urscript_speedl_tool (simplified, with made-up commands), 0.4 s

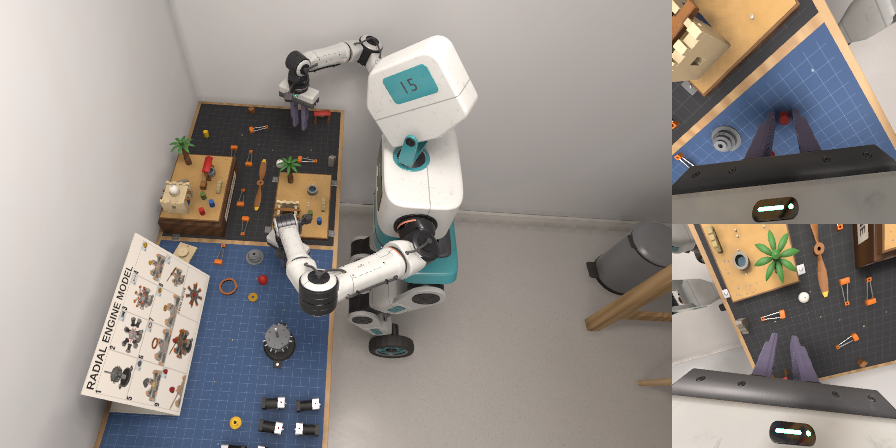R -81 1144 1125, 0 100 0, -89 0 46, 24. L -95 1296 634, 0 100 0, 84 0 -54, 33. Base. Camera 1314, 4 85 53, 100 -4 0

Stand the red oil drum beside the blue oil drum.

right: speedl(in_tool([0.000, 0.000, 0.000, 0.00, 0.00, 0.00]), a=5)
right: rq_move(206)
left: speedl(in_tool([0.000, 0.000, 0.001, 0.00, 0.00, 0.00]), a=5)
left: rq_move(236)
set_base([0.000, 0.000, 0.000])
